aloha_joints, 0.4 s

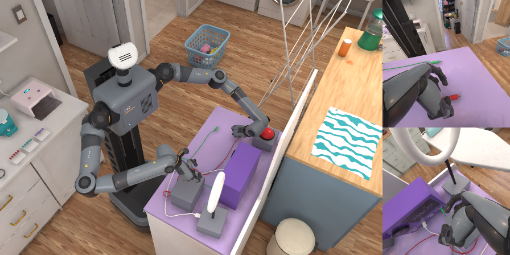R joints 51 58 -47 114 -115 65 -58, 518 0 1074, 5 82 -58, 69 -45 -57, 15, tips 17 25 108, 26 69 109, 6 44 75, -13 41 67. L joints 54 62 -76 54 -92 101 34, 470 457 880, -4 44 -90, 92 37 14, 15, tips 17 -25 107, 26 -68 109, 6 -44 75, -13 -40 67. Torso joints 727. Base. Camera 1041 -643 2421, -41 47 -78, 75 67 1
[0.946, 1.085, -1.320, 0.942, -1.601, 1.758, 0.590, 0.15, 0.017, -0.025, 0.107, 0.026, -0.068, 0.109, 0.006, -0.044, 0.075, -0.013, -0.040, 0.067, 0.884, 1.019, -0.814, 1.989, -2.016, 1.129, -1.006, 0.16, 0.017, 0.025, 0.108, 0.026, 0.069, 0.109, 0.006, 0.044, 0.075, -0.013, 0.041, 0.067, 0.727, 0.000, 0.000, 0.000]

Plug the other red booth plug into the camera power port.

[0.937, 1.045, -1.326, 0.862, -1.607, 1.738, 0.556, 0.15, 0.017, -0.024, 0.107, 0.026, -0.068, 0.108, 0.006, -0.044, 0.075, -0.013, -0.041, 0.067, 0.884, 1.019, -0.814, 1.990, -2.015, 1.128, -1.006, 0.16, 0.017, 0.024, 0.108, 0.026, 0.069, 0.109, 0.006, 0.045, 0.075, -0.013, 0.041, 0.067, 0.727, 0.000, 0.000, 0.000]
